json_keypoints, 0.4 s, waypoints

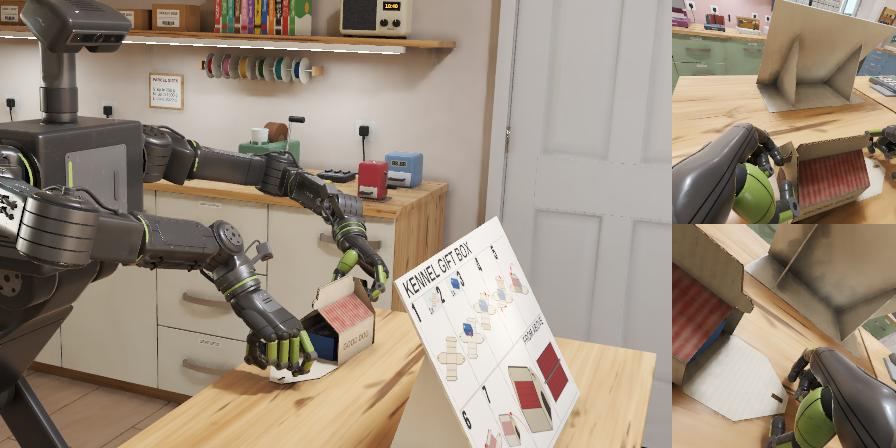R 503 -78 11, 2 0 -100, 99 -12 2, 29, tips 16 17 107, 16 77 107, 6 43 75, -10 40 66, -22 39 60. L 525 151 70, -8 -70 -71, -99 11 0, 9, tips 17 -30 106, 18 -64 108, 6 -44 74, -10 -40 66, -21 -39 60. Base. Camera 1065 -1198 529, -38 90 -22, 92 40 3
{"right": {"points": [500.6, -78.4, 130.5, 479.0, -75.6, 10.0, 527.3, -81.4, 11.0], "thumb": [16.1, 16.5, 106.8], "index": [16.3, 77.0, 107.2], "middle": [6.1, 43.4, 74.5], "ring": [-9.8, 40.4, 66.1], "little": [-21.7, 38.9, 60.0]}, "left": {"points": [534.3, 235.3, 155.3, 510.4, 152.6, 70.4, 539.4, 149.3, 70.5], "thumb": [17.2, -29.7, 106.1], "index": [17.6, -64.0, 107.8], "middle": [6.3, -43.7, 74.2], "ring": [-10.0, -39.7, 66.3], "little": [-21.3, -39.1, 59.9]}, "base": [0.0, 0.0, 0.000]}

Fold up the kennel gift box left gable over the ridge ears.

{"right": {"points": [500.5, -78.4, 122.4, 478.6, -75.5, 1.9, 527.8, -81.5, 3.0], "thumb": [16.1, 15.4, 106.9], "index": [16.3, 77.2, 107.3], "middle": [6.1, 43.4, 74.6], "ring": [-9.9, 40.2, 65.4], "little": [-21.5, 38.9, 60.1]}, "left": {"points": [534.3, 235.6, 155.2, 510.4, 152.9, 70.4, 539.5, 149.5, 70.5], "thumb": [17.1, -29.6, 106.0], "index": [17.1, -63.9, 107.8], "middle": [6.2, -43.7, 74.3], "little": [-20.6, -39.2, 59.9]}, "base": [0.1, 0.0, 0.000]}
